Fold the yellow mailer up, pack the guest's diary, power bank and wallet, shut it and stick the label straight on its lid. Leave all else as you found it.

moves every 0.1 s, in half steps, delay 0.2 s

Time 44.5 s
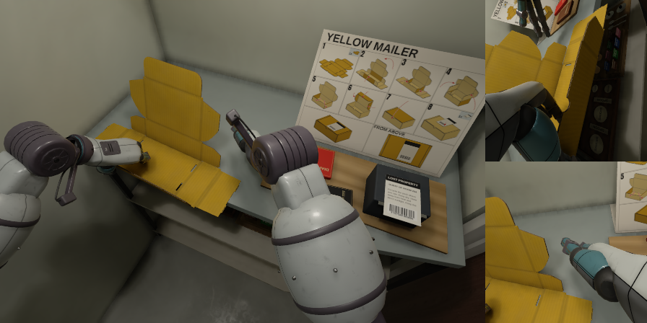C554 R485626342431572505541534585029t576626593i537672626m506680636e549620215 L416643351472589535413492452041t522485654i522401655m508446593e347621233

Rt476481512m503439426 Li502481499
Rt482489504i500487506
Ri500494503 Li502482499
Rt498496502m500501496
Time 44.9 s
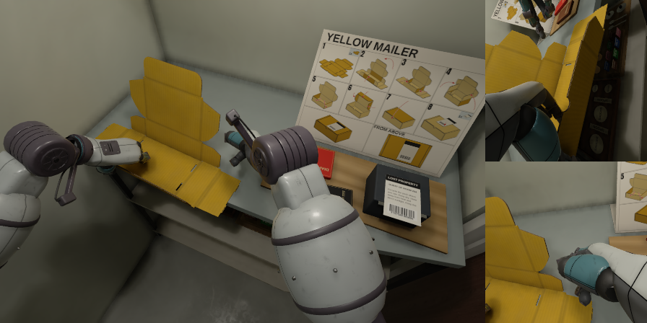C554 R484626342431572504541534585000t552602616i540642647m508550596e549620215 L416643351472589535413492452042t522485653i522399655m508446593e347621233

Rt500497501 Li503492500
R495508506497500499500t500498500 L501522502i503493501
R481526514488496489500 L501520502i504495501
R469542520481492481500 L501518502i504497501
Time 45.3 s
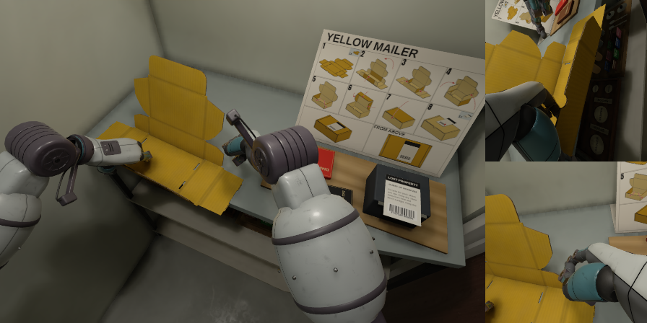C554 R485626342431572504541534585000t545596618i540636650m508550581e549620215 L416643351472589536413492452046t522485653i520391654m508446593e347622233

R458536513481490481500 L501518504i504498500
R456524493486492483500 Li504500500
R454502466498498488500 Li503500500
R448486453509500489500 Li503501501
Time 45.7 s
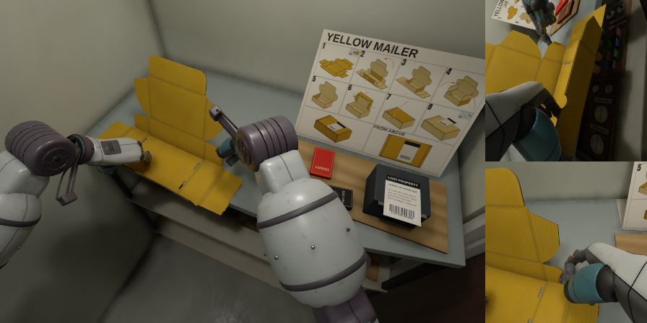C554 R480632343438578495541538583000t545596617i540636650m508550581e545617223 L416643351472589535413492451045t522485653i521392655m508446593e347621233

R435486459513498488500 Li503502501
R423490482510496486500 Li503503501
R419508509507494487500 Li503504501
R427524529505494488500 Li503505501
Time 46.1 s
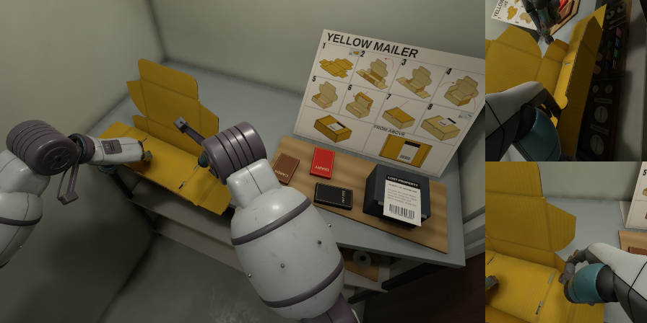C554 R470631336445584497543531585000t545596617i539637649m508550581e543620221 L417643351472589535413492451045t522485653i521393655m508446593e347621233

R443540545503496489500i502498500 Li503505500
R461540550501498489500e464488540 Li503506500
R480528536500498494500 Li504507500
Li504508501
